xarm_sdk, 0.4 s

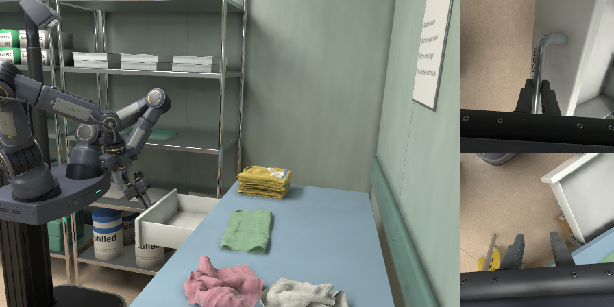R 440 -152 986, 14 17 -98, 42 88 21, 39. L 369 144 776, 55 0 -83, 83 1 55, 12. Base. Camera 1107 -1254 1409, -26 94 -24, 96 27 3
right.set_servo_cartesian([439.9, -152.1, 986.5, 167.8, 3.0, 154.1])
right.set_gripper_position(299)
left.set_servo_cartesian([368.7, 144.1, 776.2, 146.6, 0.4, 90.3])
left.set_gripper_position(91)
base.move(0.0, 0.0, 0.0)

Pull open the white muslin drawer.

right.set_servo_cartesian([439.7, -151.8, 986.6, 167.9, 2.9, 154.1])
left.set_servo_cartesian([355.2, 146.9, 776.7, 147.0, -0.2, 90.1])
left.set_gripper_position(3)
base.move(0.1, 0.0, 0.0)
